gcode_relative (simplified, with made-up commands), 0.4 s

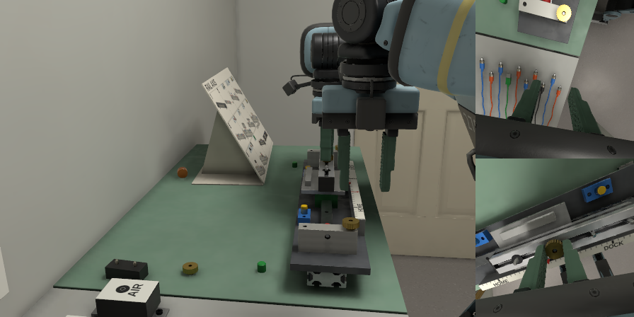R 411 20 1001, 0 0 -100, -16 -99 0, 23. L 369 379 1066, 0 0 -100, -100 0 0, 40. Base. Camera 428 964 1268, 17 -94 -28, -98 -17 -3

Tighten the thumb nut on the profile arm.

T1 G91 G1 X0.0 Y0.0 Z0.0 A0.0 B0.0 C1.5 S36.2
